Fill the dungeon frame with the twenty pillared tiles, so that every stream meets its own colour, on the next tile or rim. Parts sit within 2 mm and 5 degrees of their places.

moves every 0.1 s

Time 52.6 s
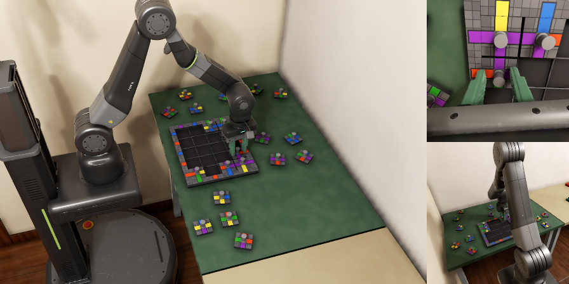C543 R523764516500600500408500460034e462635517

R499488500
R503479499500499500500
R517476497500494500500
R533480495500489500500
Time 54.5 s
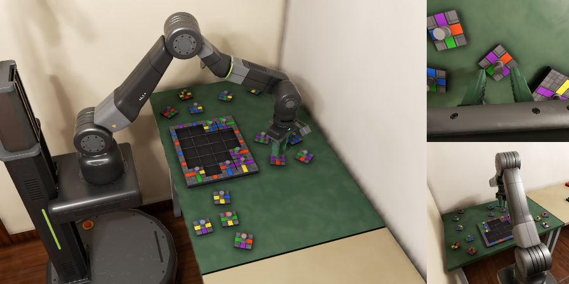C543 R558758510500600500433500426034e480649515

hold
hold
R499509499500500500494
R499518499
R499517499
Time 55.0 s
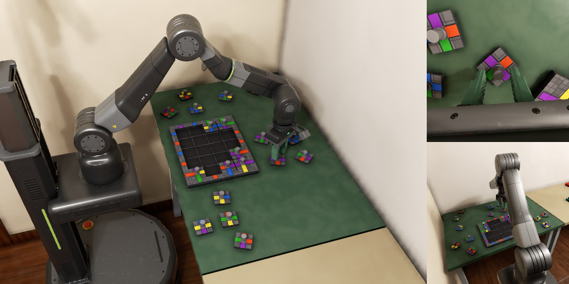C543 R558763510500600500433500426034e482650515

R499511499
R499505500
hold
hold
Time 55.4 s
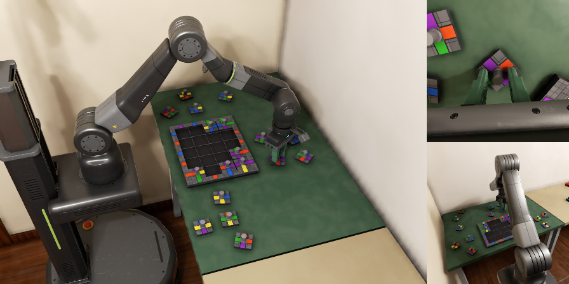C543 R558765510500600500433500426028e483652515

R499499500500500500494
hold
R499499500500500500494
hold
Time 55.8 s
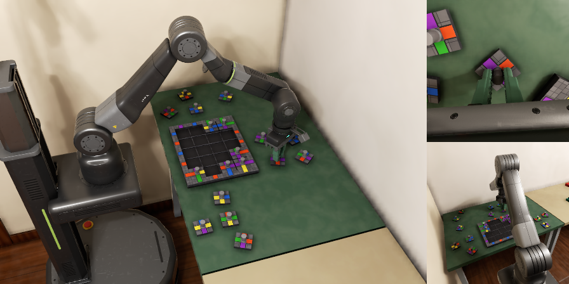C543 R558765510500600500433500426016e483652515

R499498500500500500494
R499492500
R499483500500499500500
R496473503499491500500
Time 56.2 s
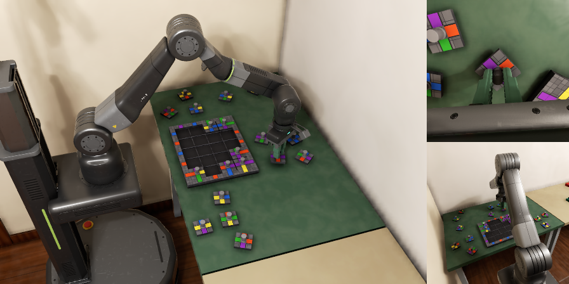C543 R557760510500600500434500424014e481650515

R491468506499481500495
R482472513499471501500
R473480519499464502500
R468489523498461502500
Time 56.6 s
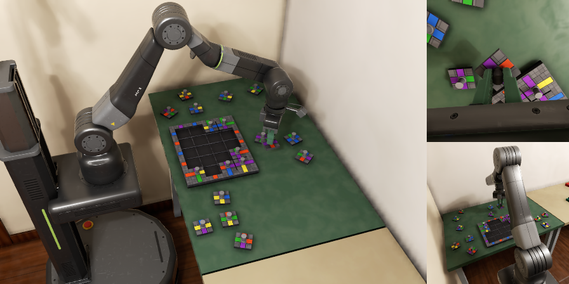C543 R549750517499600498476498403014e472642517

R466496524499461502500
R465499524499461502500
R465499524499461503500
R466499525500461503500
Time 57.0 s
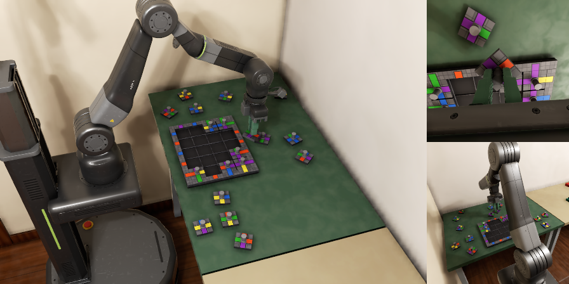C543 R534749528497600495535496406014e462636522

R466500524500461503500
R466501524500461504500
R467503523500462504500
R471511520500466503500
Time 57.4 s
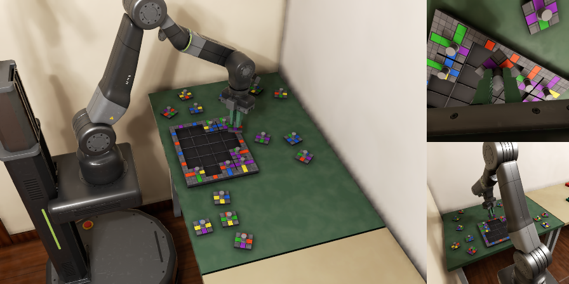C543 R520751538496600493581499441014e454633526

R478517515500471503500
R488519508500480502500
R495516503500489501500
R498509500
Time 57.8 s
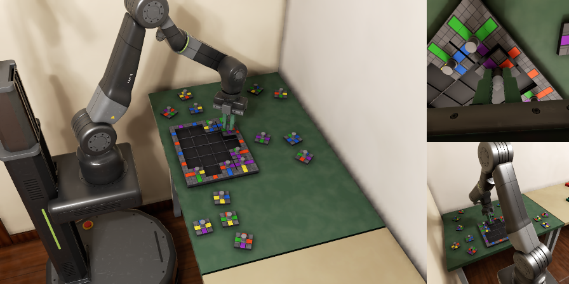C543 R515759542495599491593501464014e455634530

hold
hold
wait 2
R500499499
R500499498
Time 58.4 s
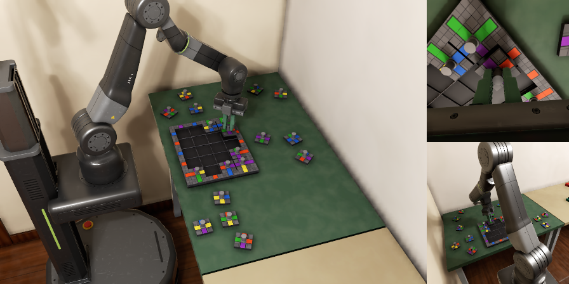C543 R516759542495600491593501464014e455634530

hold
hold
hold
R499505500
R498510500500499500500
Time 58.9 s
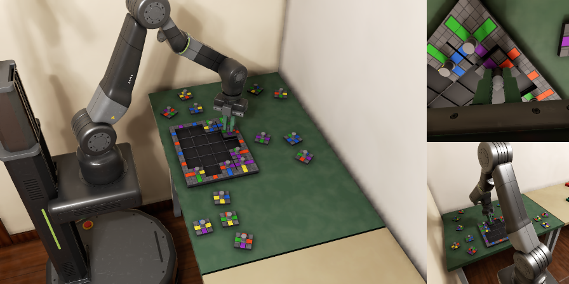C543 R515760541495599491593501464014e456635530

R498509500
R499504500
R500500501
R501499502501500500500
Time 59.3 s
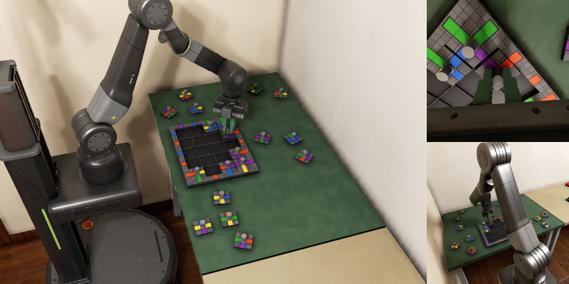C543 R516762542495600491594501465014e457636531

R500502501505500497500
R500504499509500495500
R500503499506500496500
hold
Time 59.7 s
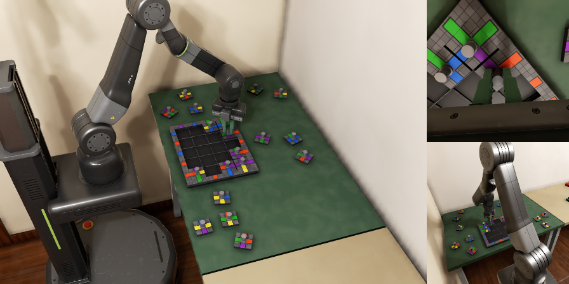C543 R515763542500600500594500465014e456635529

R500500500500500500500
hold
hold
R500500500500500500520
hold
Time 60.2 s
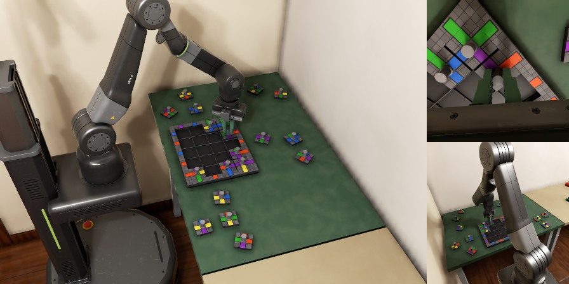C543 R516763542500600500593500464014e456635529

hold
hold
R499500500
hold
R499498500
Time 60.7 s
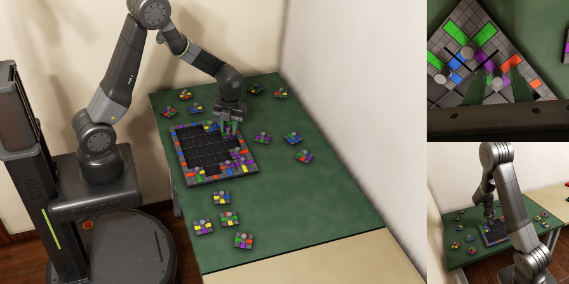C543 R516763542500600500593500465034e456635529

R499490499
R502480499
R515477497500498500500
R530479496500496500500
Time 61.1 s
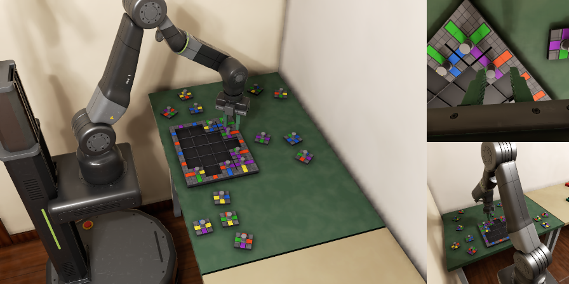C543 R520756541500600500594500467034e454633527

R542487494500494500500
R548496493500493500500
R547502494500494500500
R542504494501495499500
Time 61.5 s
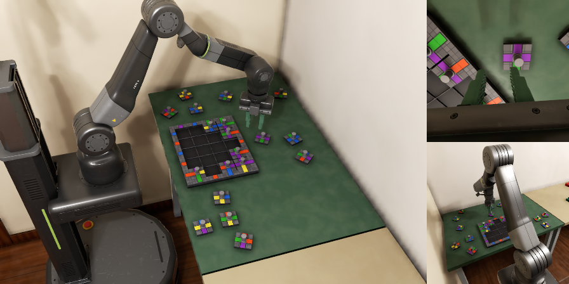C543 R541754539499600500597500475034e465640527

R529508496501496499500
R516511497
R506508499
hold
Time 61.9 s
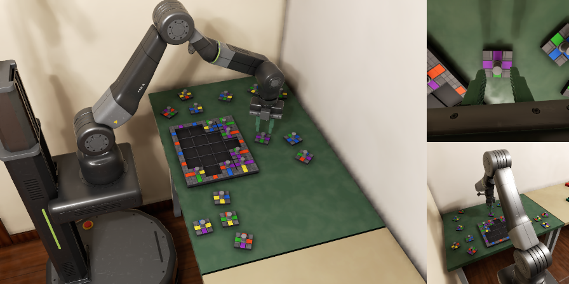C543 R547758538500600501598500478034e473645527

hold
R499499500500499500500
hold
R499504500500500500494
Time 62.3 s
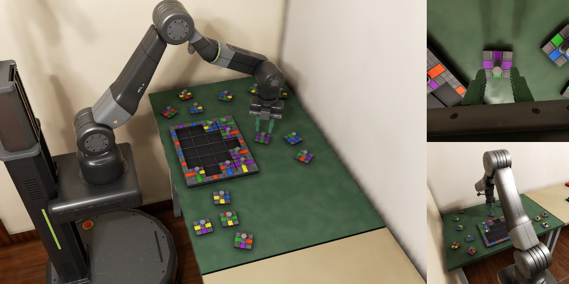C543 R547758538500600501598500479034e473645527

R498513500
R498518500
R499515500
R499508499500500500494
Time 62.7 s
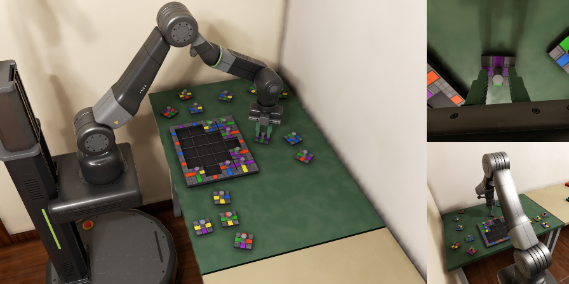C543 R547765538500600500598500479025e475648528

R499503499500500500494
R499500500500500499494
R499499500500500499494
R499499500500500500494
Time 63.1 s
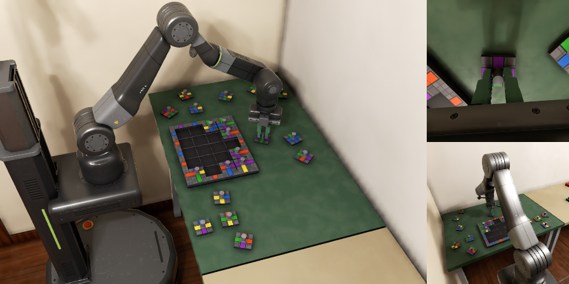C543 R547765538500600500598500479015e475648528

R500499499500500500494
hold
R499499500
R499496500500500500495
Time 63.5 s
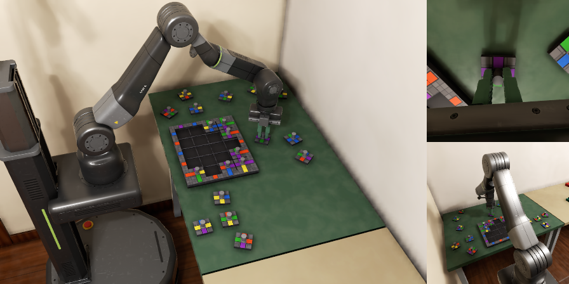C543 R547765538500600500598500479014e475648528

R499491500
R499484499500505500500
R497478499500514501500
R494475496500524501500
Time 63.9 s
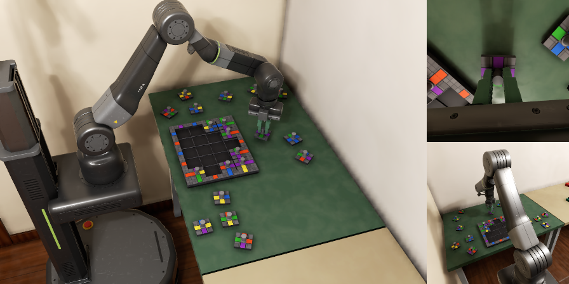C543 R546758537500600500594500465014e473645527

R490475493500533501500
R485479489500537502500
R479485486500539502500
R477491485500539502500
